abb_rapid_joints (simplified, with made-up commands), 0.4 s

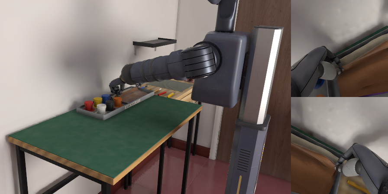R joints 65 61 -82 77 -104 28 -157, 656 -389 46, 15 20 -97, 99 -1 15, 0, tips 15 41 125, 17 51 126, 7 45 63, -10 43 56, -22 42 51. L joints 71 -10 -89 50 34 -55 80, 658 -169 38, 9 -20 -97, -100 1 -10, 0, tips 15 -45 122, 18 -56 124, 7 -45 63, -10 -43 56, -22 -42 51. Torso joints 652. Base. Camera -226 1129 541, 45 -84 -31, -87 -49 5
T_ROB_R: MoveAbsJ [65.4,61.3,-81.5,76.9,-104.4,27.6,-156.5], v10, fine, tool0;
T_ROB_R: g_MoveTo 0.0;
T_ROB_R: Set_thumb [14.8,40.6,124.6];
T_ROB_R: Set_index [17.1,51.5,125.6];
T_ROB_R: Set_middle [6.6,44.8,62.8];
T_ROB_R: Set_ring [-9.8,42.6,55.7];
T_ROB_R: Set_little [-21.9,41.7,50.9];
T_ROB_L: MoveAbsJ [70.9,-10.3,-89.2,50.2,34.0,-55.1,79.8], v10, fine, tool0;
T_ROB_L: g_MoveTo 0.0;
T_ROB_L: Set_thumb [14.6,-44.6,122.4];
T_ROB_L: Set_index [17.8,-55.9,123.8];
T_ROB_L: Set_middle [6.9,-45.0,62.5];
T_ROB_L: Set_ring [-10.0,-43.1,55.9];
T_ROB_L: Set_little [-21.9,-41.8,51.0];
Set_torso [652.0];
Set_base [0.0,0.0,0.0];

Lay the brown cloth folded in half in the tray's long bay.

T_ROB_R: MoveAbsJ [65.2,61.1,-81.5,76.6,-104.4,27.3,-156.6], v10, fine, tool0;
T_ROB_R: Set_thumb [18.8,69.9,110.2];
T_ROB_R: Set_index [22.2,23.2,110.1];
T_ROB_R: Set_middle [6.6,44.6,62.5];
T_ROB_R: Set_ring [-10.6,42.2,55.9];
T_ROB_R: Set_little [-21.4,41.5,51.3];
T_ROB_L: MoveAbsJ [70.8,-10.6,-89.2,49.3,33.9,-54.7,79.6], v10, fine, tool0;
T_ROB_L: Set_thumb [18.3,-66.2,111.7];
T_ROB_L: Set_index [20.2,-34.9,113.6];
T_ROB_L: Set_middle [6.8,-45.1,62.5];
T_ROB_L: Set_ring [-10.1,-43.3,55.8];
T_ROB_L: Set_little [-21.3,-41.1,51.2];
